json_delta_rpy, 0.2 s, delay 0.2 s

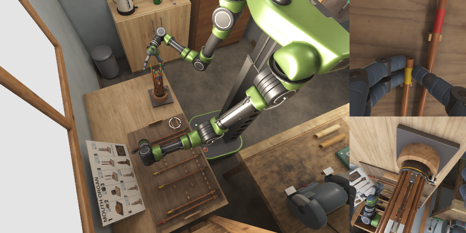R 464 -377 937, 18 66 -73, -90 -18 -39, 126, tips 0 -75 146, 12 74 147, -12 74 147. L 650 139 791, 2 -18 -98, 11 -98 18, 5, tips 0 12 145, 12 -10 146, -12 -10 147. Base. Camera 559 502 1911, -12 -43 -90, -96 28 0

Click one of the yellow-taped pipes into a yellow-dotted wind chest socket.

{"left": {"position": {"x": -0.6, "y": 0.5, "z": 2.4}, "grip": 0.00, "thumb": {"thumb_x": 0.0, "thumb_y": 1.0, "thumb_z": 0.2}}}
